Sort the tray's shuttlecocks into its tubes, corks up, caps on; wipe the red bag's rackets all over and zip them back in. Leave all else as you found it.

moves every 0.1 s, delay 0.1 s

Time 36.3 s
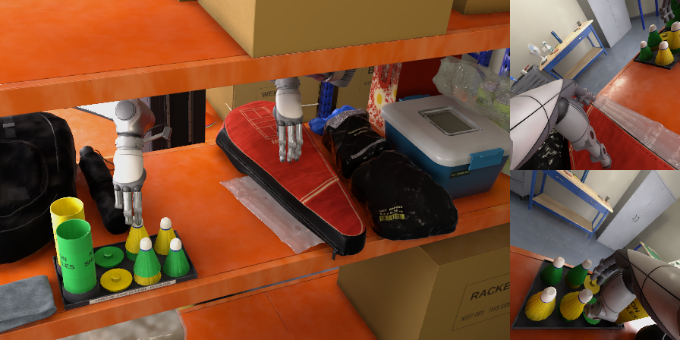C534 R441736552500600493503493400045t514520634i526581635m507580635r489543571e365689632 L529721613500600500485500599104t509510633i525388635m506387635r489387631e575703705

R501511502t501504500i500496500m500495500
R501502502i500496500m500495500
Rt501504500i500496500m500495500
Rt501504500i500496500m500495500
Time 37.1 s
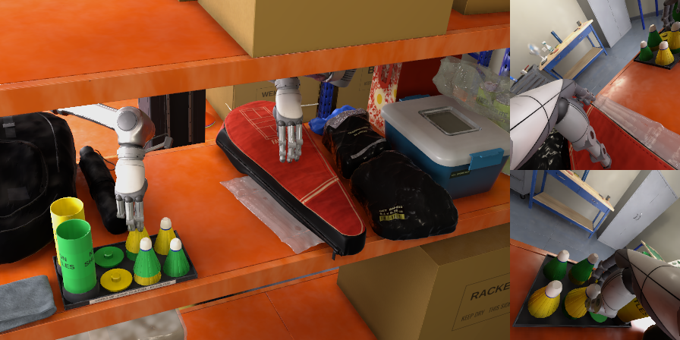C534 R441742552500600493503493400024t515529634i526571635m507567636r489543571e365691632 L529721613500600500485500599104t509510633i525388635m506387635r489387631e575703705

Rt500499500i500496500m500499499
R500497502i500495500e503497498
R500486502i500495500
R500472501i499497500
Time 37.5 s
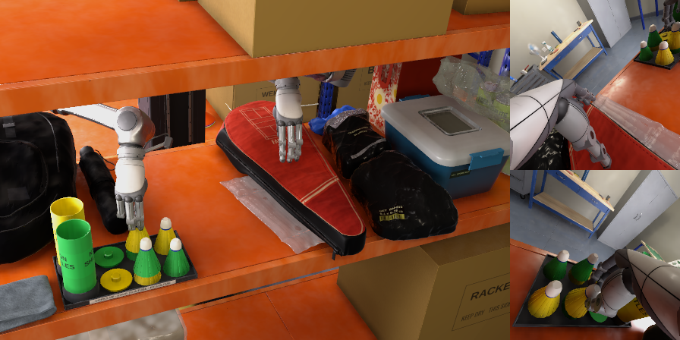C534 R441742552500600493503493400022t515528634i526566635m507566635r489543571e365691632 L529721613500600500485500599104t509510633i525388635m506387635r489387631e575703705

R500460501t501507499i499499499m500498499
R500454501t501512498i499498499m499496499r500500497
R496452500t501508498i500499499m500498499
R490452497t500507499i499497499m500497499r500500497
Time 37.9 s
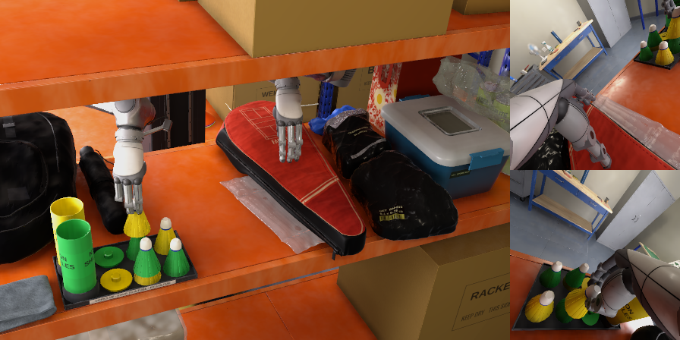C534 R441727552500600493503493400020t515529634i526565635m507565635r489543570e365685632 L529721613500600500485500599104t509510633i525388635m506387635r489387631e575703705

R480454493t500507499i499496499m500496499r500500497
R472457489t500507499r500500497
R466464486t500508498r500500497e494482506
R463471485t500509497i499495498m500496498r500501497e492487507
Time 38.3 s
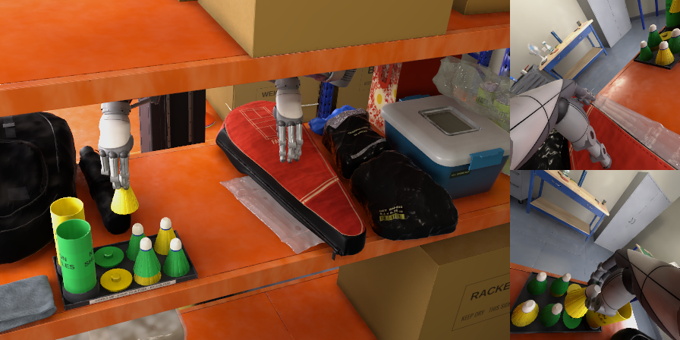C534 R433709549500600493503493400020t515530635i526566636m507565635r489543566e363677634 L529721613500600500485500599104t509510633i525388635m506387635r489387631e575703705

R464481486t500510497m500495498r500501497e492494506
R466489486t500511497i499494498e493497505
R467497486t500512497r500501498e494499504
R468500487t500511498i499495499e495501503
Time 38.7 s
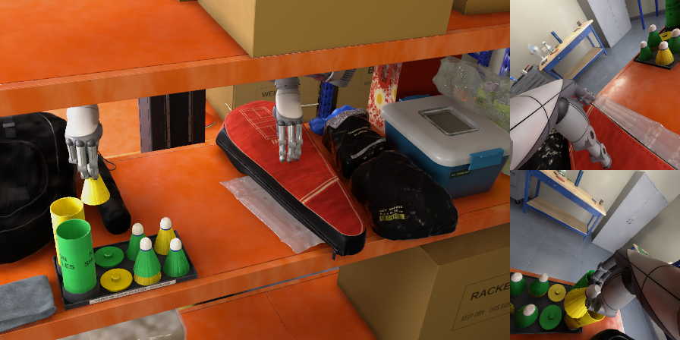C534 R417700542500600493503493400019t515530634i525565635m507565635r489544562e359672638 L529721613500600500485500599104t509510633i525388635m506387635r489387631e575703705

R472501489t500511498r500501499e496500503
R478500492t500511498r500502499
R488499496t500511497m499495498
R496499500t500509497
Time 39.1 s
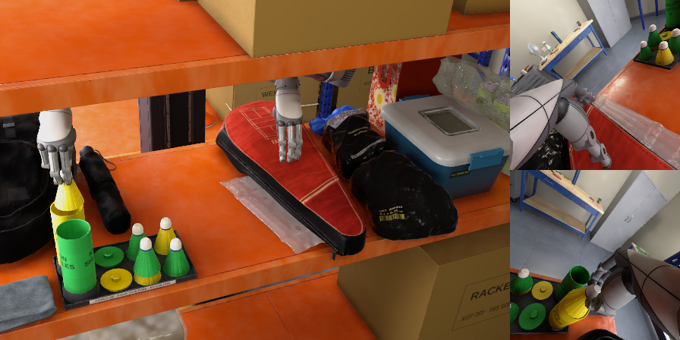C534 R405701537501600493503493400019t515530634i525565636m507565635r489546561e356672640 L529721613500600500485500599104t509510633i525388635m506387635r489387631e575703705

Rt499507498i500496498m500496498
Rt499507498
Rt499508499i500497499
R502502501t499508498
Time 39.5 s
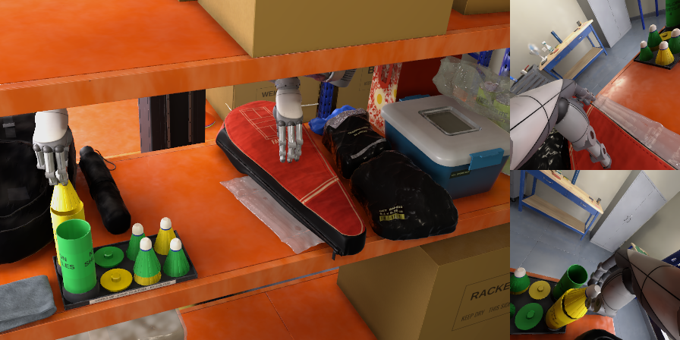C534 R404701537500600493503493400019t515529634i526565635m507565635r489547560e356672640 L529721613500600500485500599104t509510633i525388635m506387635r489387631e575703705

R503506500t499508498m499497499
R502511500t499508498
R501514501t499508498
R500521502t499508498r500499500
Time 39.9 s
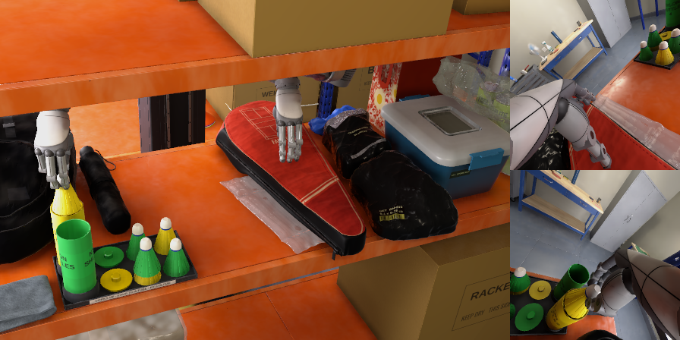C534 R405704536500600493503493400019t515530634i526565635m506565635r489547560e356673640 L529721613500600500485500599104t509510633i525388635m506387635r489387631e575703705

R500527503t499508498
R500526503t499508499
R501520502t499508499
R501510501t499508498
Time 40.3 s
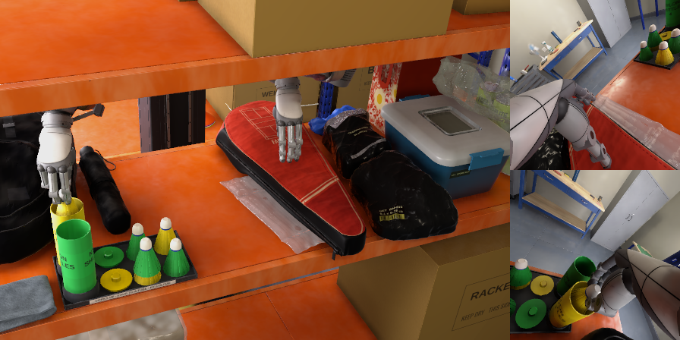C534 R405714537500600493503493400019t515530634i526565635m506565635r489546560e355676641 L529721613500600500485500599104t509510633i525388635m506387635r489387631e575703705

Rt499508498
R500498502t498508498
Rt498507498
Rt499506499i499497499m500497499
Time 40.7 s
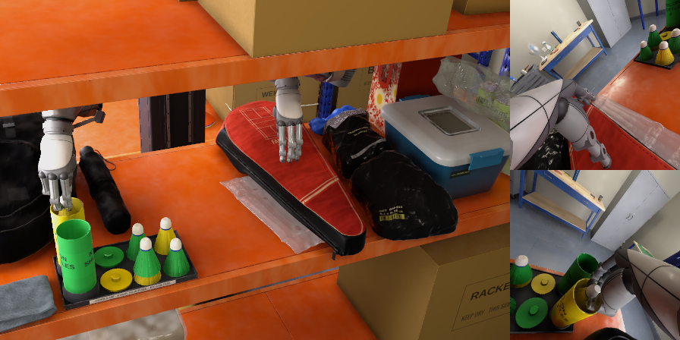C534 R405717536500600493503493400019t515530634i526565635m506565635r489546560e354677641 L529721613500600500485500599104t509510633i525388635m506387635r489387631e575703705

Rt500502500i500499500m500499500
Rt500499500i500501500m500501500
hold
Ri500501500m500501500
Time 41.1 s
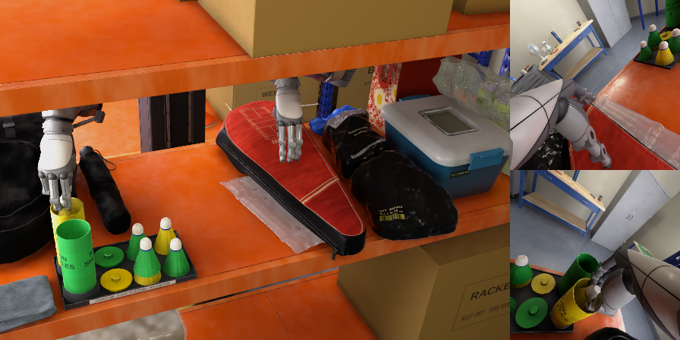C534 R405717536500600493503493400021t515529635i526566636m506566635r489546560e354677641 L529721613500600500485500599104t509510633i525388635m506387635r489387631e575703705

Rt500499500i500501500m500501500
Rt500497500i500503500m500503500
Rt499494500i500509500m500509500r500499503
Rt499492500i500512500m500512500r500499506
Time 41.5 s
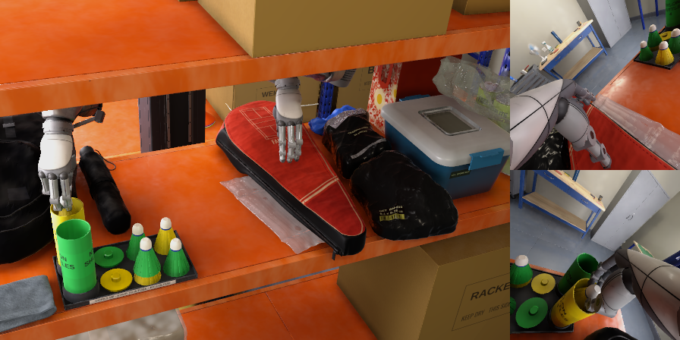C534 R405717537500600493503493400024t515527634i526568635m506567635r489546560e354677641 L529721613500600500485500599104t509510633i525388635m506387635r489387631e575703705

Rt499491500i500513500m500513500r500499506
Rm500509500r500499506
Rt500497500r500499505
Rr500499504
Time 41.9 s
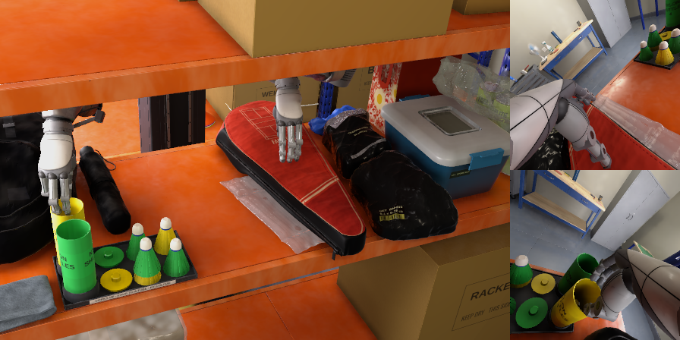C534 R405717536500600493503493400048t513518634i526582635m506582635r489544567e354677641 L529721613500600500485500599104t509510633i525388635m506387635r489387631e575703705

hold
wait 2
R501497502
R501488502
R504479502
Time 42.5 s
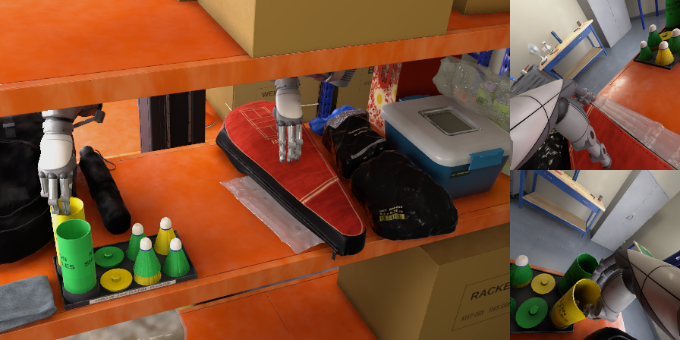C534 R405717537500600493503493400050t513517634i526583635m506584635r489543571e354676641 L529721613500600500485500599104t509510633i525388635m506387635r489387631e575703705

R515480501t500501500
R529489500
R542496498
R550501498
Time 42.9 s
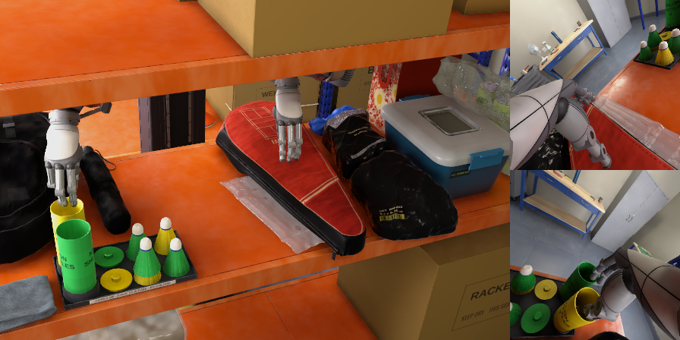C534 R411711536500600493503493400049t513518634i526583635m506584635r489543571e359676638 L529721613500600500485500599104t509510633i525388635m506387635r489387631e575703705

R552506499e538510478
R549510499e537510481
R543517500
R535525500
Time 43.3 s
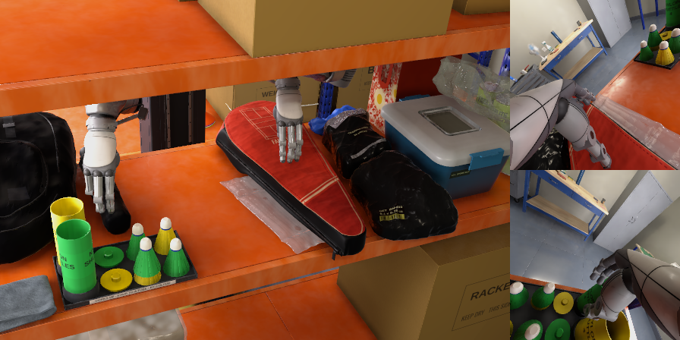C534 R432714534500600493503493400049t513518634i526583635m506584635r489543571e372680629 L529721613500600500485500599104t509510633i525388635m506387635r489387631e575703705

R528531500
R524533500
R519529501
R513521501
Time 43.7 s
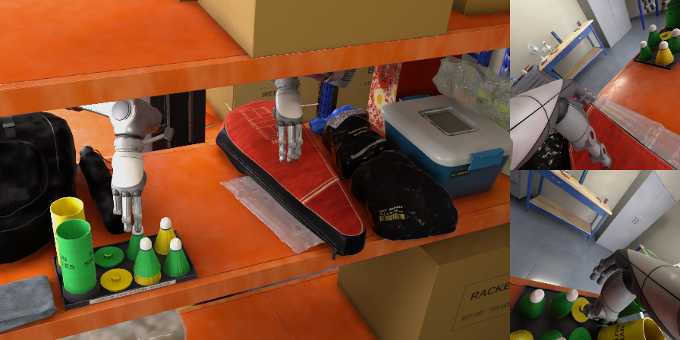C534 R445726532500600493503493400049t513518634i526583635m506584635r489543571e381688625 L529721613500600500485500599104t509510633i525388635m506387635r489387631e575703705

R507510502
hold
hold
hold
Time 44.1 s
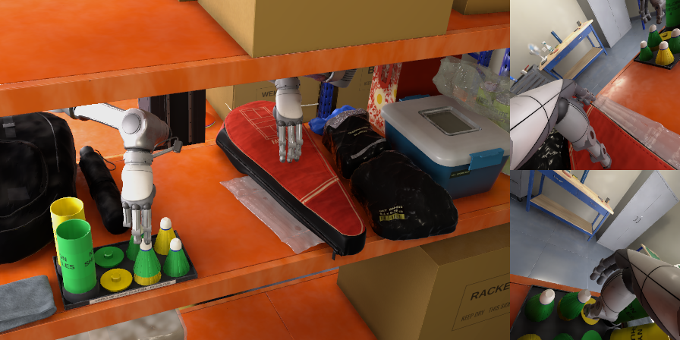C534 R449732532500600493503493400049t513518634i526583635m506584635r489543571e383691624 L529721613500600500485500599104t509510633i525388635m506387635r489387631e575703705

R500509500t500502500i499498500m500498500
R500520498t501505500i499495500m500495500
R500524497t501506500i500495500
R499519498t501505500i500495500m500495500
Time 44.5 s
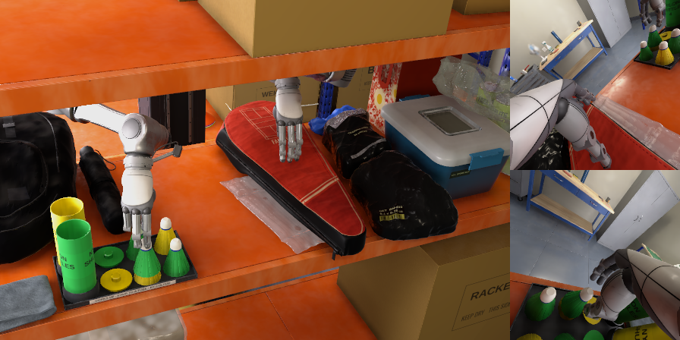C534 R449737532500600493503493400045t514520634i525581635m506582635r489543571e383693624 L529721613500600500485500599104t509510633i525388635m506387635r489387631e575703705

R499511500t501505500i500495500m500495500e504503499
Rt501504500i500495500m500495500e504500499
Rt501505500i500495500m500495500
Rt501505500i500495500m500495500
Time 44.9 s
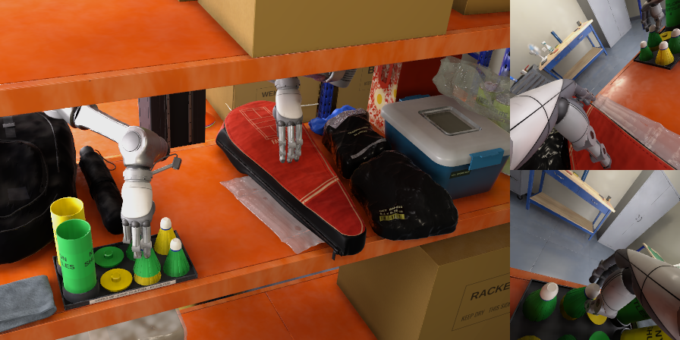C534 R448742530500600493503493400032t515526634i525574635m506575635r489543571e384695624 L529721613500600500485500599104t509510633i525388635m506387635r489387631e575703705

Rt501505500i500495500m500495500
Rt501505500i500495500m500495500
Rt500500499i500494500m500495500
Rt500499500i500500499m500495500
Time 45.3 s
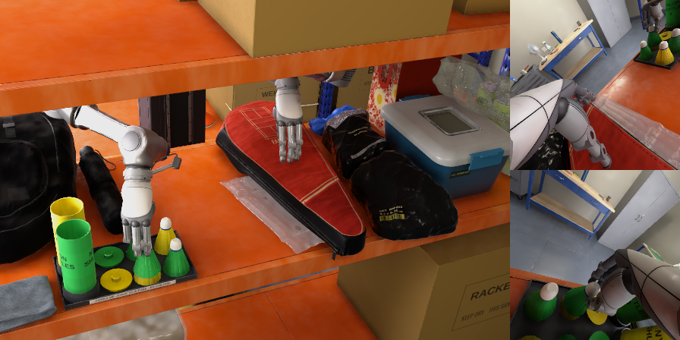C534 R448742530500600493503493400022t515531635i526569636m506569635r489543571e384695624 L529721613500600500485500599104t509510633i525388635m506387635r489387631e575703705

Rm501495500
R500496502m501495500
R500486502m500495500
R501473502i500502501m500494500
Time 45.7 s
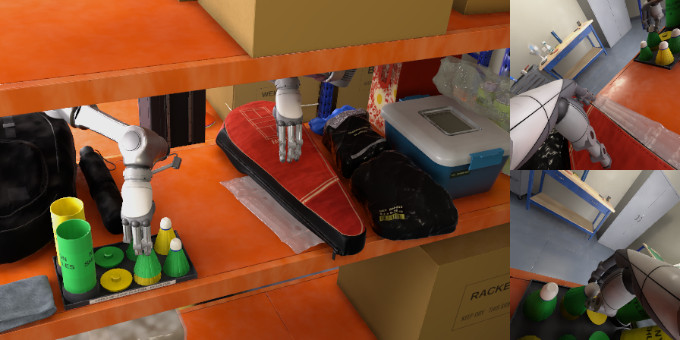C534 R448742531500600493503493400021t515529635i526569635m507563636r489543571e384695624 L529721613500600500485500599104t509510633i525388635m506387635r489387631e575703705

R501461502m500497500
R499454501t501507499i500499500m500498499
R496451500t501509498m499499498r500500497
R491452498t501509498i499497499m499497498
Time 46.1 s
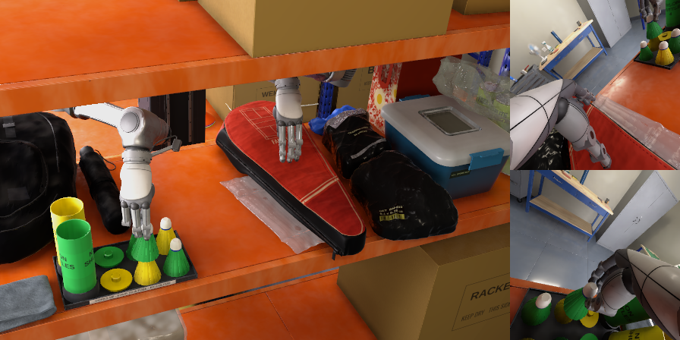C534 R448728530500600493503493400019t515530635i526571636m507560636r489543571e384689624 L529721613500600500485500599104t509510633i525388635m506387635r489387631e575703705

R482454494t500506499i499497500m500497499r500500497e504478499
R474457490t499497501i500500501m500500501r500500503e501479501
R468462487t500499501i501497500m500498501e501484501
R465470486t500501501i501495500m500498501r500500503e499488502
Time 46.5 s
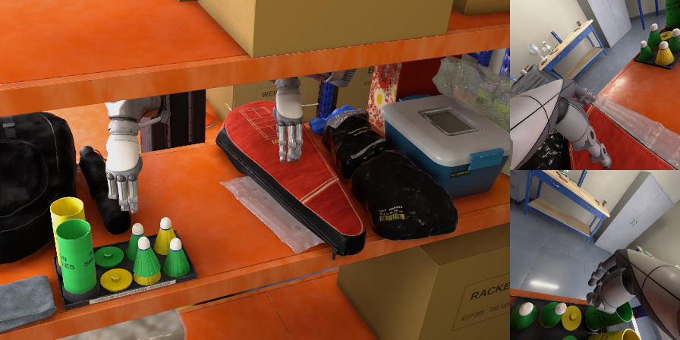C534 R441709528500600493503493400008t517538633i525568635m507557635r489543569e383680624 L529721613500600500485500599104t509510633i525388635m506387635r489387631e575703705

R465480486i500494500
R471490489t501504500i500495500
R484496495t501504500i500494500
Rt501504500i500494500
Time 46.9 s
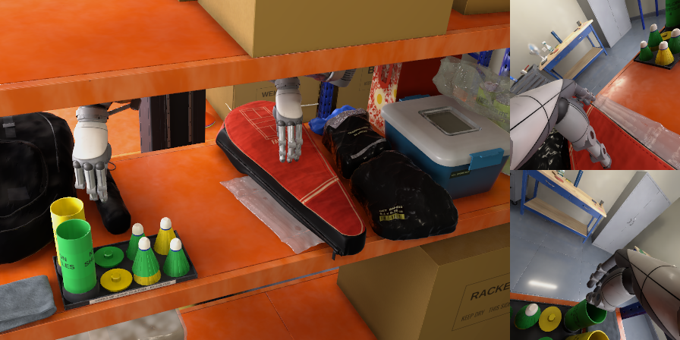C534 R427701522500600493503493400003t517539634i526562636m507555636r489543571e382676625 L529721613500600500485500599104t509510633i525388635m506387635r489387631e575703705

Rt501504500i500494500
Rt501504501
R506501505t499497500i500505500m500507500
R517505511t499493500i501511501m500510500
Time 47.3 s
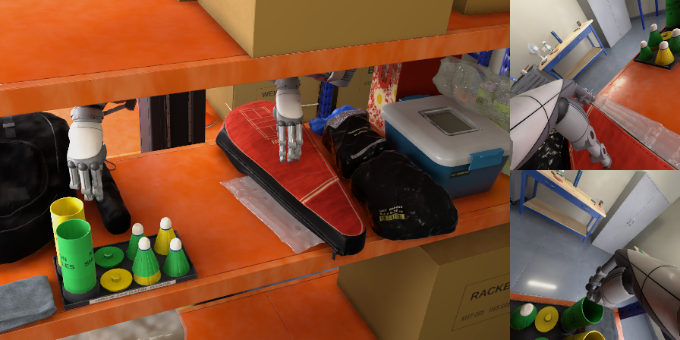C534 R426700521500600493503493400000t517544635i526556636m507555636r489543571e381676626 L529721613500600500485500599104t509510633i525388635m506387635r489387631e575703705

R528512516t498489500i500512500m500512500
R534521518t498488500i499511500m500511500
R531530517t498489500i499510499m500511500
R523537513t498489499i500511499m500511500
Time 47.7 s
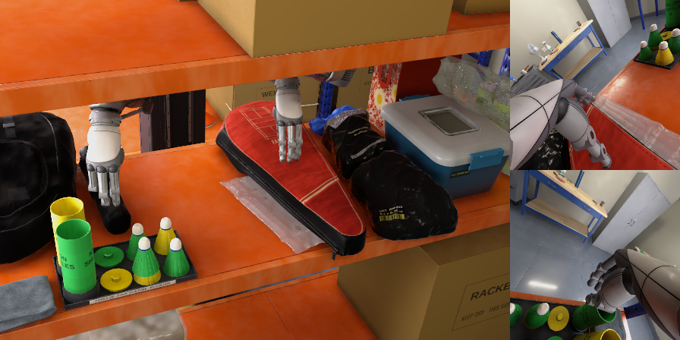C534 R436706526500600493503493400018t516534635i526568636m507568635r489543571e382679625 L529721613500600500485500599104t509510633i525388635m506387635r489387631e575703705

R517541510t498489500i500511500m500511500
R515542510t499491500i500509500m500509500e504519498
R514537509e506516497
R511530508
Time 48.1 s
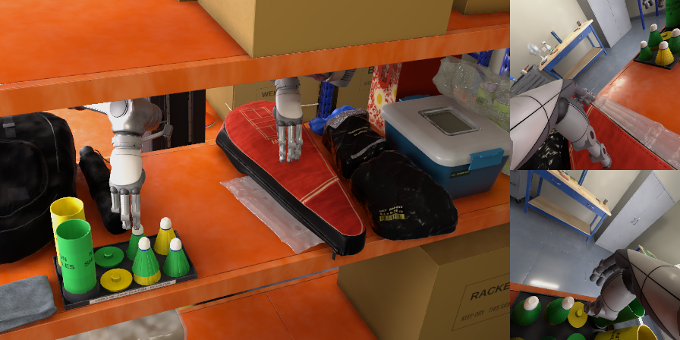C534 R444723530500600493503493400045t514520635i526581636m507581635r489543571e382687624 L528721613500600500485500599104t509510633i525388635m506387635r489387631e575703705

R507519506
R503507503
R501500502
hold
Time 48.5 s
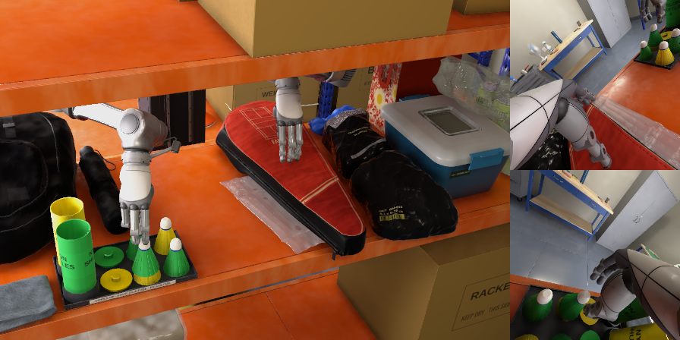C534 R448732532500600493503493400049t513518635i526583635m507584635r489543571e383691624 L529721613500600500485500599104t509510633i525388635m506387635r489387631e575703705

hold
R500509501t501506500i500496500m500496500
R500520501t501508500i500495500m500495500
R499524501i500495500m500495500
R499520501t501506500i500495500m500495500
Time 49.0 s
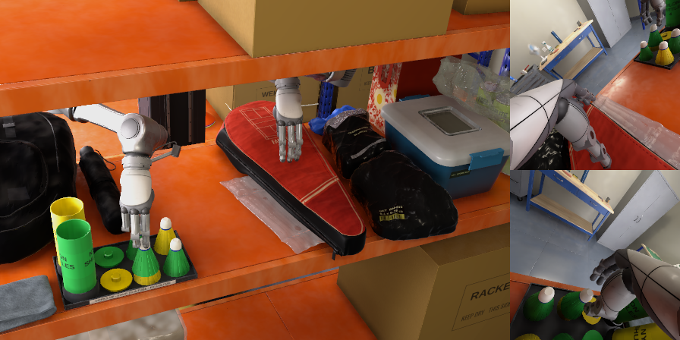C534 R448736532500600493503493400041t514523635i526580635m507580635r489543571e383693624 L529721613500600500485500599104t509510633i525388635m506387635r489387631e575703705

R500510502t501505500i500495500m500495500
R500502502t501505500i500495500m500495500
Rt501505500i500495500m500495500
Rt501505500i500495500m500495500
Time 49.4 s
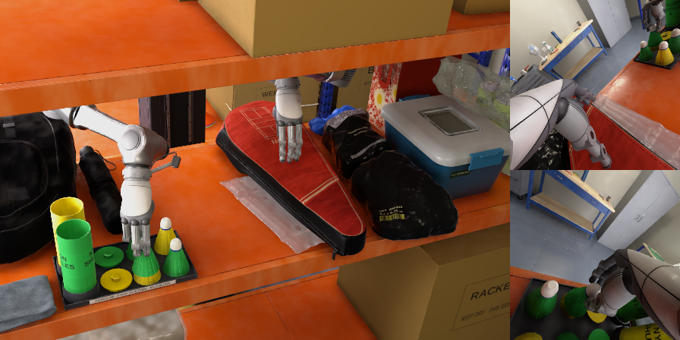C534 R448742531500600493503493400029t515529635i526574635m507574635r489543571e383696625 L529721613500600500485500599104t509510633i525388635m506387635r489387631e575703705

Rt501505500i500495500m500495500
Rt500500499i500499500m500495500
Rm500495500
Rm500497500
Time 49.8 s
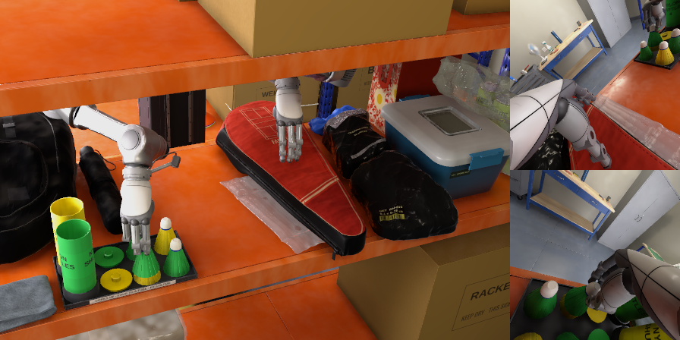C534 R448742531500600493503493400021t516532635i526571636m507568636r489543571e383696625 L529721613500600500485500599104t509510633i525388635m506387635r489387631e575703705

Rt501507499i499496499m500499499r500500499
R500497502t501512498i499494499m500498498r500500497
R500486502t501508499i500496499m500499499
R500473502t501508499m500498499r500500497
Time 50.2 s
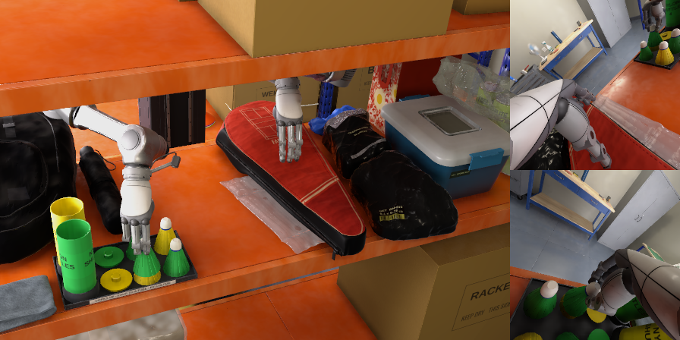C534 R447742531500600493503493400020t516533634i526570636m507567635r489543570e383696625 L529721613500600500485500599104t509510633i525388635m506387635r489387631e575703705

R500461502t501508498i499495499m500497499r500500497
R500454501t501509498i499494499r500500497e507479497
R497452499t501509498r500500497e507477498
R491452498t501509497i499493498r500501497
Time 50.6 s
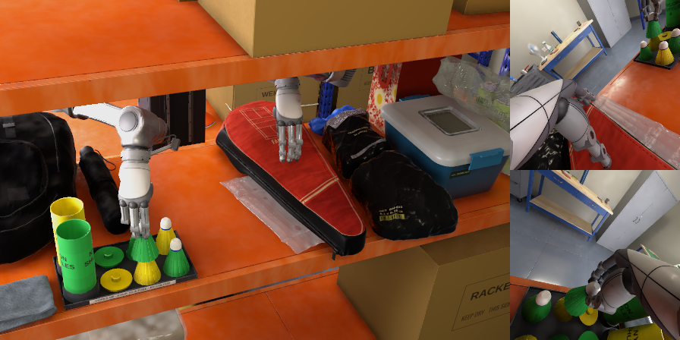C534 R447728531500600493503493400019t516534634i526570636m507567635r489544566e383689624 L529721613500600500485500599104t509510633i525388635m506387635r489387631e575703705

R483454494t501509498m500496499r500501497
R476456490t501509497r500501497
R469463487t501510497
R466470485t501510497r500501498
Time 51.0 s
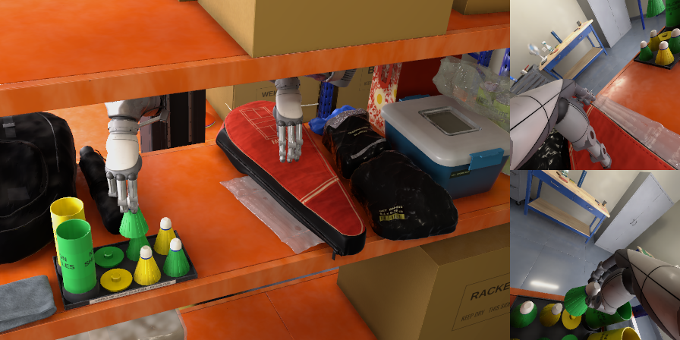C534 R441709528500600493503493400018t516533634i526570636m507566635r489545562e383680625 L529721613500600500485500599104t509510633i525388635m506387635r489387631e575703705

R466480485t501512497m500497498
R467489486t501512497i498493498m500496498r500502499
R467497487t501512497
R468500487t501512497e501499500
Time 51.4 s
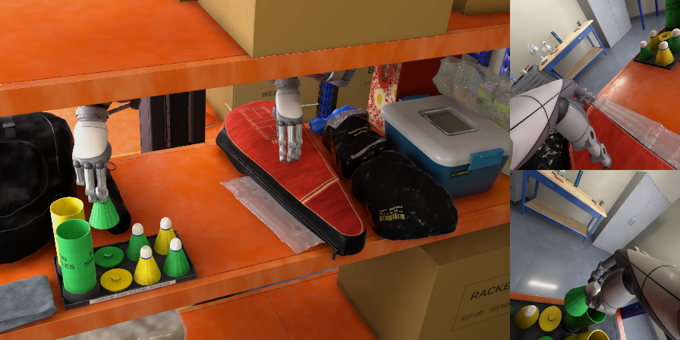C534 R426700522500600493503493400018t516534634i526570636m507566635r489546560e381677625 L529721613500600500485500599104t509510633i525388635m506387635r489387631e575703705

R472501489t501512497e503497498
R479500492
R489499497t501512497
R497499500t501510497i499493498m500497499
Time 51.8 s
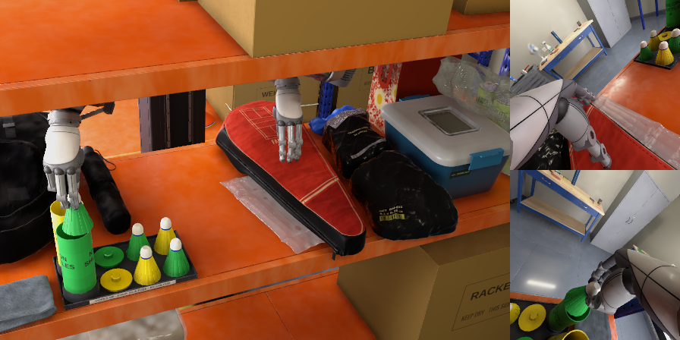C534 R414701517500600493503493400018t516534634i525570636m507566635r489547560e380675626 L529721613500600500485500599104t509510633i525388635m506387635r489387631e575703705

Rt500508498i500494498m500498499
Rt500508498
Rt500509498
Rt501509498
